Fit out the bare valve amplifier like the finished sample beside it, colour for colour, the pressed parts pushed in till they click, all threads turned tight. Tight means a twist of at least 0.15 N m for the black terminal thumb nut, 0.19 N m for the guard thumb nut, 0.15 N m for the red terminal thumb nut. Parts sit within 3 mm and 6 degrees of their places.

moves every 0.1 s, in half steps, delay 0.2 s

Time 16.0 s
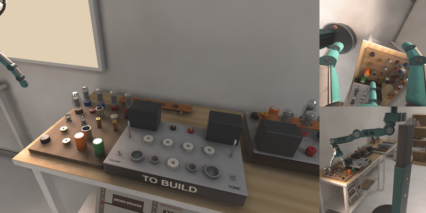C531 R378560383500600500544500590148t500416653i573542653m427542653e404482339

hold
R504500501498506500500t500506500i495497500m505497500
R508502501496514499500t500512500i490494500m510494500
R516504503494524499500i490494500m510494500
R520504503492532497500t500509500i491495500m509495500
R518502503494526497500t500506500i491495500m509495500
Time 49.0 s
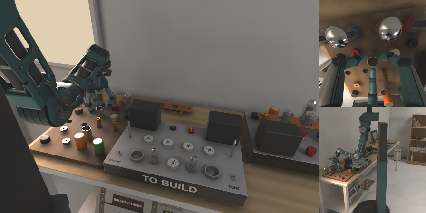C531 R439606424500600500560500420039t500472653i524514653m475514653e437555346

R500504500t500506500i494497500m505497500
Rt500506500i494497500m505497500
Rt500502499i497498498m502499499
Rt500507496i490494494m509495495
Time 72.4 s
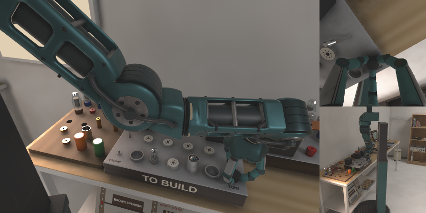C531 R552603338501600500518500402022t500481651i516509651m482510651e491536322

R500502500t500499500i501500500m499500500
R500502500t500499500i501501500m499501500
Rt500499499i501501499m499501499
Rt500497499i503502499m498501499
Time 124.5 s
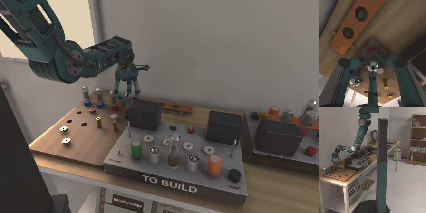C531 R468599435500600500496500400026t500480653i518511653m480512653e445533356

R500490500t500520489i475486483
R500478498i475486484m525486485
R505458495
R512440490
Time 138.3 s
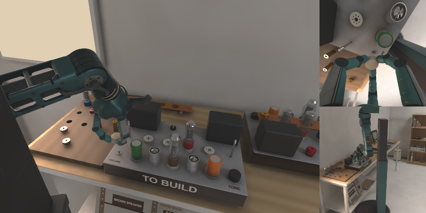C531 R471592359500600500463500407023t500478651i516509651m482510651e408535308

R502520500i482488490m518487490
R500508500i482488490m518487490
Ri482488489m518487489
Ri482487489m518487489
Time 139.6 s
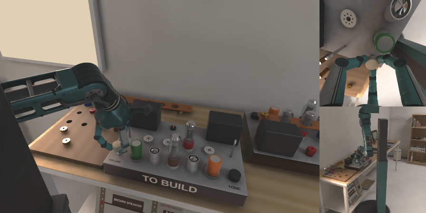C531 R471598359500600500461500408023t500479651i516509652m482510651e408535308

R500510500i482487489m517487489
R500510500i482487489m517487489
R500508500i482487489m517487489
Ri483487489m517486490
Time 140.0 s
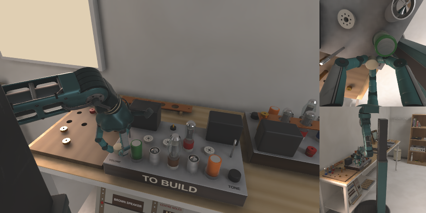C531 R471600359500600499461500408023t500479651i516509652m482510651e408535308

R500502500i483487489m517486490
Ri483487489m517486490
Ri483487489m517486489
R500500500t500519491i479485486m521484486
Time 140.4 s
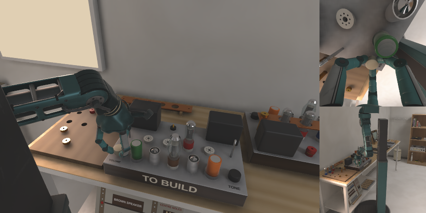C531 R471601359500600500461500408023t500479651i516509652m482510651e408535308

R500506500t500526486i471480478m529480478
R500510500t500527485i469480476m530479477
R500512500i469480476m530479477
R500514500i470480476m530479476
R500518500i470480477m530479477
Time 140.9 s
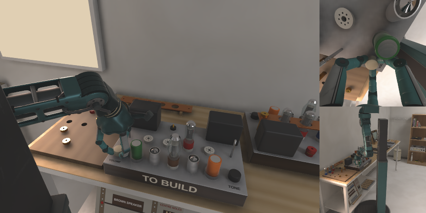C531 R471602359500600500461500408022t500479651i515509651m483510651e408535309

R500522500i470480477m530479477
R500522500i468482475
R500522500
hold
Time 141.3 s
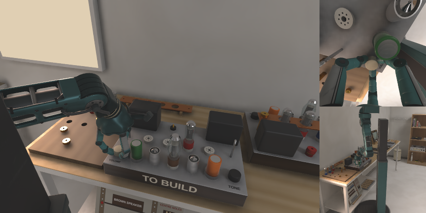C531 R471603359501600501461501408022t500479651i515509651m483510650e409535309

hold
R500526500t500530482i465480471m535480472
R500530500t500531481i464479469m536479470
R500530500
Rm536479471
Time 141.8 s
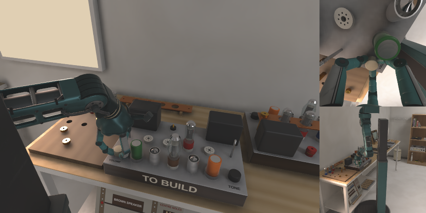C531 R471603359501600501461501408022t500479651i515509650m483510650e408535309

hold
hold
R500522500t500528484i467481474m533481475
R498514500t500513494i483490491m517490491
R498508500t500500499i499500500m501500500
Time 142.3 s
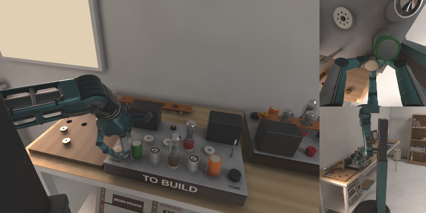C531 R471603359501600501461501408021t500479651i515509650m483510650e409535309

R498504500t500499500i501500500m499500500
R498502500t500499500i501500500m499500500
Rt500499500i501500500m499500500
Rt500498500m499501500
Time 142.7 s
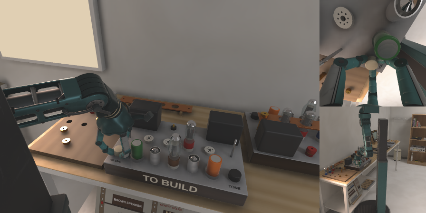C531 R471603359500600500461500408025t500477651i516510651m482511650e408536309

hold
R500502500
Ri500500499
hold
R502502500
hold
R500502500
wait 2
R500492500
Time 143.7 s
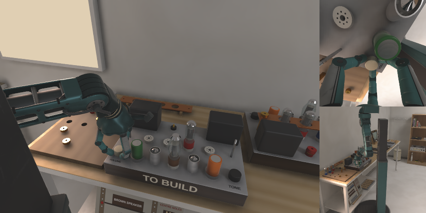C531 R471603359500600500461500408029t500475651i518510650m480511650e409535309

R500480500
R500458500
R500440502500498500500i501500501
R496434514500492500500t500499500i504502501m498501500
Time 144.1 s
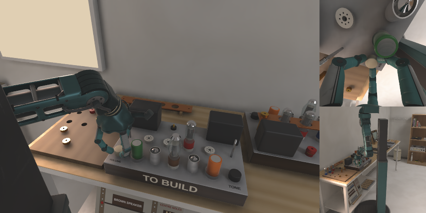C531 R471600359500600500461500408030t500474651i518510650m480512650e408535309

R491440529500484500500t500498501i506503502m497502501
R486454550500474500500t500497501i506503501m496502501
R481468568500466500500i504502501m496502502
R471480580500462502500t500498501i503502501
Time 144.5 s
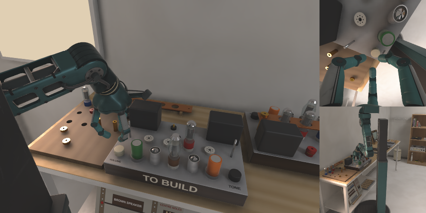C531 R470587363501600500469500405035t500473651i522513651m478513651e410536308

R464486589500462502500
R459488595502462502500
R456490598502464502500
R454490600502464502500
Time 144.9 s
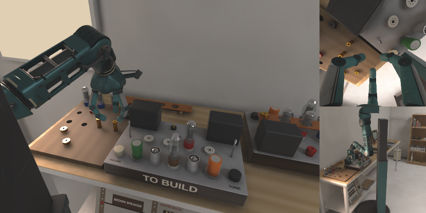C531 R464582381501600499496499400041t500471652i525514652m475514652e422539311

R452492600502464500500
R452492600502464500500
R452492600502464502500
R454492598500464502500
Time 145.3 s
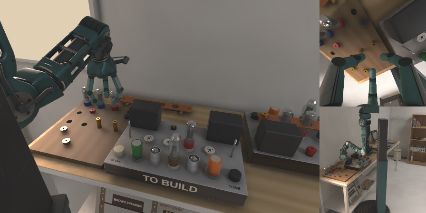C531 R454581402501600500523499403041t500471653i525515652m475514652e433540324

R454492596500466500500
R454494596502466500500
R455498592502466500500
R461502581502470502500
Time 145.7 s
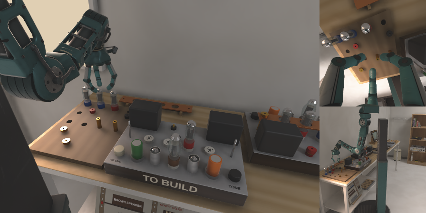C531 R444579424501600499548499412041t500471653i525515652m475514652e437538344

R467508568502476502500
R476518551502482500500
R484524534502488500500
R493522519502494500500
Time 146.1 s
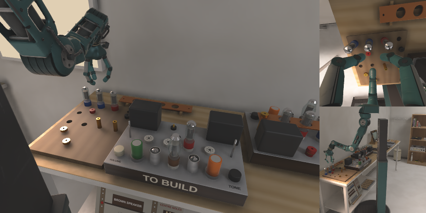C531 R436580440500600499565499424041t500471653i525515652m475514652e438531361

R497516508
hold
R500502500
hold
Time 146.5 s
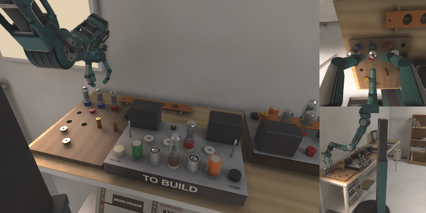C531 R434584444500600500568500427041t500471653i525515652m475514652e438529366

hold
hold
hold
R500498498
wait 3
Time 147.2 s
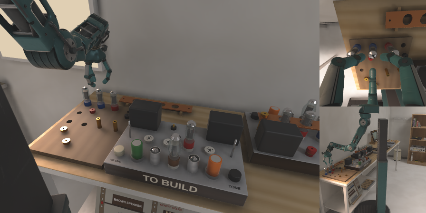C531 R434584444500600500568500427041t500471653i525515652m475514652e438529365

R500510500
R500520502
R500536500
R500548500
R500550500
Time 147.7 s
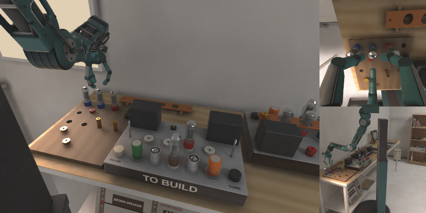C531 R434586444500600500568500427041t500471653i525515652m475514652e438529365

R500542502t500503500i498499500m502499500
R500530502t500505500i496498500m504498500
R500518500t500505500
R500508500t500505500i496498500m504498500
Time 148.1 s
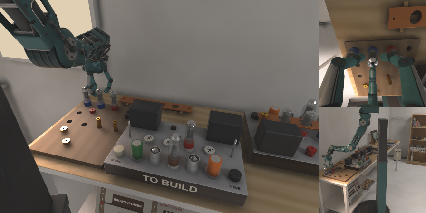C531 R434596444500600500568500427041t500471653i525515652m475514652e438528366

Rt500505500i496498500m504498500
R500500500t500505500i496498500m504498500
Rt500505500i496497500m504497500
Rt500501500i499499500m501499500
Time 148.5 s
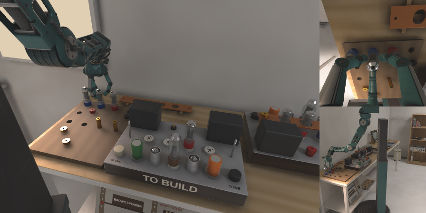C531 R434599444500600500568500427030t500478653i521512652m480512652e438528367

Rt500508496i489494495m511494495
Rt500516492i479488488m520488488
Rt500522488i473485482m527485482
R500498500i474485483m525485483
R500490500t500520489m524486484
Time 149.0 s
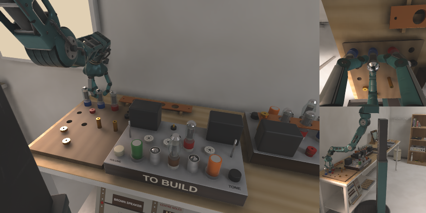C531 R434599444500600500568500427023t500481652i518511652m483510652e438528367

R500478498
R503458492500502500500
R507440483500504500500
R518434460500512500500
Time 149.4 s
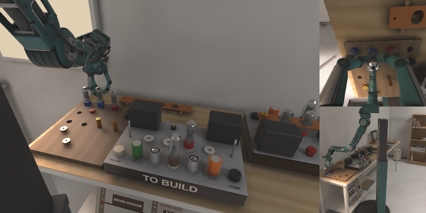C531 R434596444500600500568500427023t500481652i518510652m483510651e438528366

R530434436498520500500
R542438424498526500500
R553444421500528500500
R559450420498528500500
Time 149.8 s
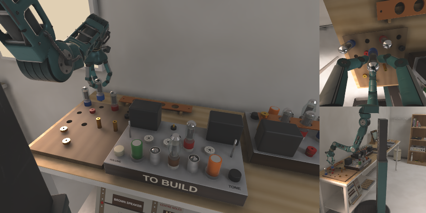C531 R439582434500600500560500420023t500481652i518510652m483510651e438533357

R563452423498528500500
R566454427498528500500
R568454428498530500500
R570456426498530500500
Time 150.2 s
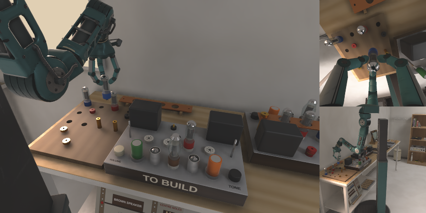C531 R452570417500600501541501409023t500481652i518510652m483510651e439537344

R571458424498530500500
R573466424498530500500
R576474427498530500500
R580488428498528500500
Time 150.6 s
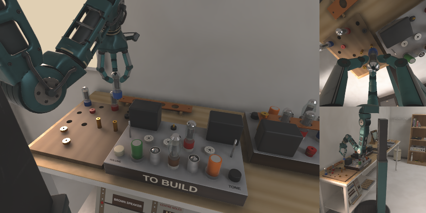C531 R466561401500600501520501402023t500481652i518510652m483510651e440539337

R584504430498528500500
R587520435498530500500
R588532441498530498500
R585542447498528498500
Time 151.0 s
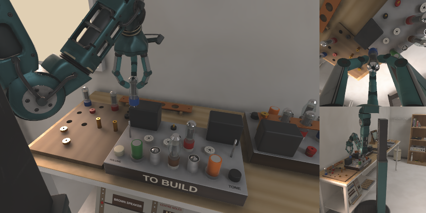C531 R483560385499600500499500400023t500481652i518510652m483510651e442539332

R580548454498526498500
R571552463500522498500
R557552471500518498500
R540548480500512498500
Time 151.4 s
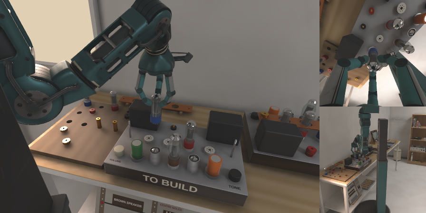C531 R501569374500600500479500402023t500481652i518510652m483510651e444539330

R524542488498508498500
R511530496
R502518498
R500508500
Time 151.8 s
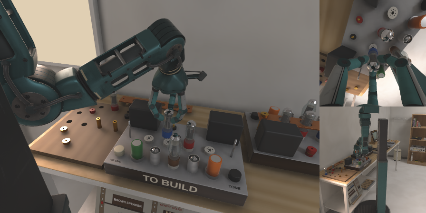C531 R508579370500600500471500404023t500481652i518510652m483510651e445539329

R500502500
hold
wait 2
R500502502
R502504502502500498500
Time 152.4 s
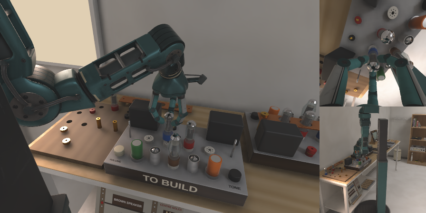C531 R508580370501600500471500404023t500481652i518510652m483510651e444539328

R502506500
R500506500500500498500
R500510500500500498500
R500514500
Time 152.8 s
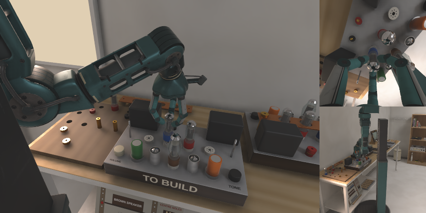C531 R509581370501600501471501404023t500481652i518510652m483510651e444539328

R500514500
R500514500
R498518500i475484484m524487486
R498522500
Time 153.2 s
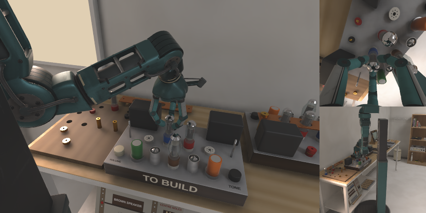C531 R509583370503600501471502404022t500481652i518510652m483510651e443539328

R498526500
R496528499
R498524500m524486485
hold
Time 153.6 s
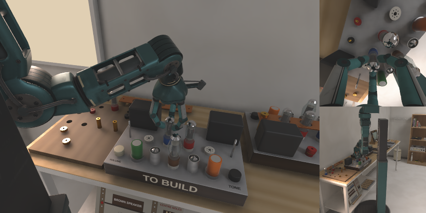C531 R509585371503600501471502404022t500481651i518510651m483510651e443539328

hold
R498516500t500510496i487492494m513493494
R498510500t500500501i499500500m501500500
R498506500t500499500i501500500m499500500
R498502500t500499500i501501500m499501500
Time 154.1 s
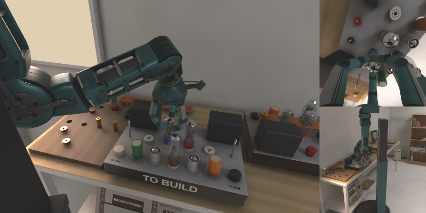C531 R509585370503600501471502404023t500481651i518510652m483510651e443539328

Rt500498499i501501500m499501500
Rt500498499i501501500m498501500
Rt500494500i504502500m495503501
R500498500i504502500
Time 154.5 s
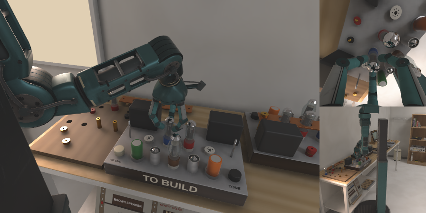C531 R509586370502600501471501404028t500479652i520512652m481511651e442540328

hold
R502490500i501501500
R500478500
R500458500
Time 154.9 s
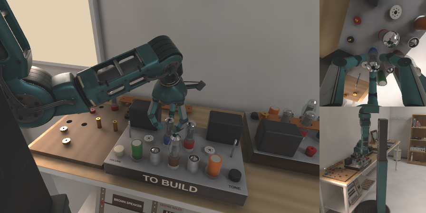C531 R509585370502600501471501404037t500473652i524514652m477513652e442539328

R498442502t500501500i499499500m501500500
R487442508500498500500t500505499i494496498m506496498
R475452518500494500500t500501500i499499500m501500500
R452472535500492502500t500506498i492496497m508495497
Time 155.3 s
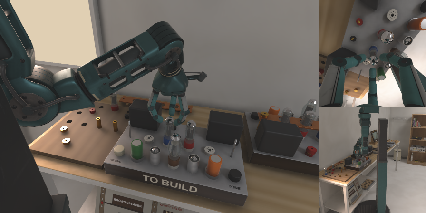C531 R509577371502600501471501404038t500473652i524514652m477513652e444539328

R434488548500488502500t500498501i502501501m497501501
R420504556500486500500
R413512561500486500500
R413516563500486502500
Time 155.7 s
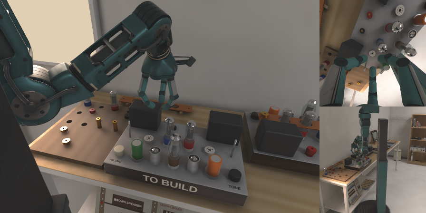C531 R499570377502600501476501403027t500477651i519511651m482510651e442539329

R413518561500484502500
R413522561500484502500
R413524563500484502500
R415528564502484502500
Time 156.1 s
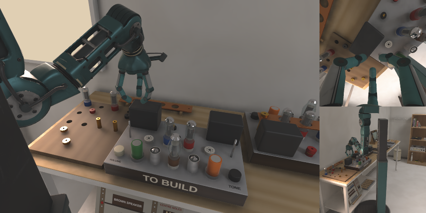C531 R481573391502600500487500401035t500474653i522513652m477513652e437540328

R417532562502484500500
R418534560502486500500
R419536562502486502500
R421538562502484502500
